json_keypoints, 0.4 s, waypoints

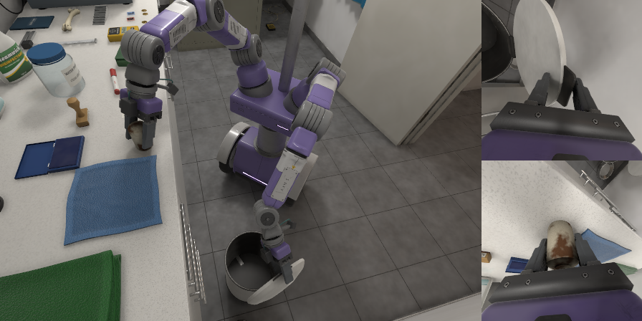R 655 -142 943, 41 -1 -91, 3 100 0, 49. L 657 347 595, 34 56 -76, 33 68 65, 46. Camera 900 301 1434, -53 -29 -80, -52 86 3
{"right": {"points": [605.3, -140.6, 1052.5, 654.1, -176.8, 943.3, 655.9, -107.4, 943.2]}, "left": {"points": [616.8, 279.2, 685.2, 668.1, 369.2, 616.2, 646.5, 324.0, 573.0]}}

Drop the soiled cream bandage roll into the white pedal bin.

{"right": {"points": [602.6, -139.9, 1066.5, 651.5, -170.0, 957.3, 653.0, -112.8, 957.2]}, "left": {"points": [616.2, 279.5, 684.6, 668.6, 369.1, 615.9, 646.5, 324.2, 572.5]}}
